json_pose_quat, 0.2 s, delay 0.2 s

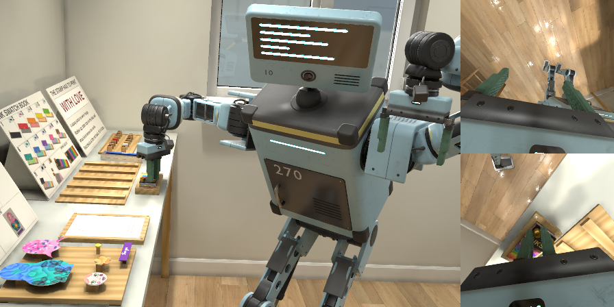R 261 -468 854, 0 0 -100, 100 3 0, 16. L 327 338 1135, 0 0 -100, 0 -100 0, 110. Base. Camera 1310 581 1378, -78 -56 -28, -59 80 7
{"right": {"position": [0.261, -0.468, 0.854], "rotation": [0.002, 0.696, 0.718, 0.001], "gripper": 0.016}, "left": {"position": [0.327, 0.338, 1.135], "rotation": [0.001, 1.000, 0.000, 0.000], "gripper": 0.110}, "base": [0.000, 0.000, 0.000]}

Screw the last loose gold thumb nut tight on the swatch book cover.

{"right": {"rotation": [-0.001, 0.944, 0.331, 0.003], "gripper": 0.008}}
